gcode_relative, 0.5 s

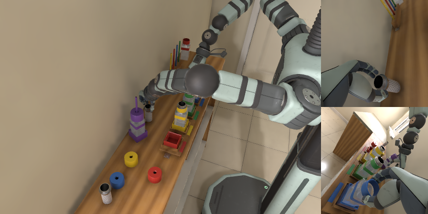R 441 -106 135, -1 2 -100, 28 96 1, 34, tips 12 15 104, 20 62 105, 5 63 105, -8 36 47. L 592 102 95, 1 1 -100, -77 64 0, 42, tips 13 -12 105, 20 -67 106, 5 -67 106, -8 -34 56. Base. Camera 245 875 875, 26 -69 -68, -93 -37 2

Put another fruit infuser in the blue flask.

T1 G91 G1 X-0.5 Y0.3 Z-15.9 A0.0 B0.0 C0.0 S19.6
T2 G91 G1 X-0.8 Y0.1 Z0.5 A0.0 B0.0 C0.0 S42.5
